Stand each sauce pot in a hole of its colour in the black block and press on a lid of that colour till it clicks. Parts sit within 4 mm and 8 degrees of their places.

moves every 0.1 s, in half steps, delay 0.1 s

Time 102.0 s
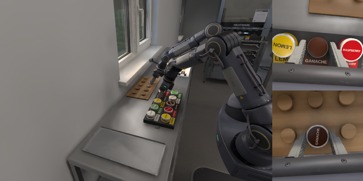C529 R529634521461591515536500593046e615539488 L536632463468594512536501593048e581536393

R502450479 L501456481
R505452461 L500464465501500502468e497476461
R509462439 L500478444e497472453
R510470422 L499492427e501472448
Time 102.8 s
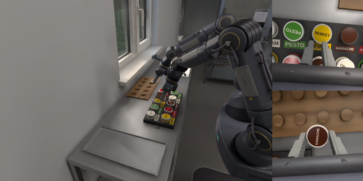C529 R532623496461591515536500593046e621528476 L536624441467594512536500593016e583526376

R513500402e504484463 L501498410e508480437
R513498404e504486465 L499500413e509482439
R513498409 L500500416
R512498415 L500498421
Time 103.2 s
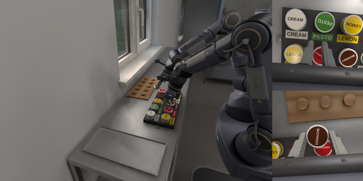C529 R535623476461591515536500593046e622525468 L536624422467594512536500593016e585521362

R511500432 L500498437
R509500452 L502498456
R505500475 L501500477499500498500
R503498491
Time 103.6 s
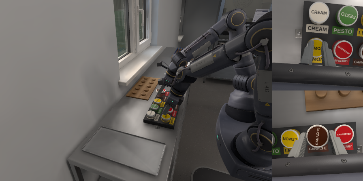C529 R537623463461591515536500593046e622522461 L536624410468594512536500593016e587519352

R502498499
hold
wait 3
R502498501
hold
